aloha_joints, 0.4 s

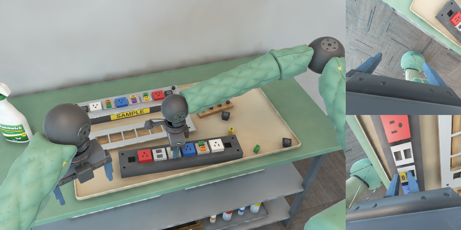R joints 111 29 -108 111 105 -77 9, 685 -3 69, 0 0 -100, 93 -37 0, 22. L joints 119 68 -84 122 -62 111 -119, 544 345 313, 0 0 -100, 0 -100 0, 110. Torso joints 446. Camera 52 432 1004, 59 -40 -70, -55 -83 1
[2.070, 1.179, -1.464, 2.137, -1.088, 1.930, -2.085, 1.00, 1.945, 0.505, -1.884, 1.929, 1.830, -1.345, 0.155, 0.20, 0.446]

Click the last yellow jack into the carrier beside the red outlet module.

[2.070, 1.179, -1.464, 2.138, -1.089, 1.929, -2.085, 1.00, 1.956, 0.510, -1.872, 1.927, 1.845, -1.361, 0.153, 0.20, 0.447]
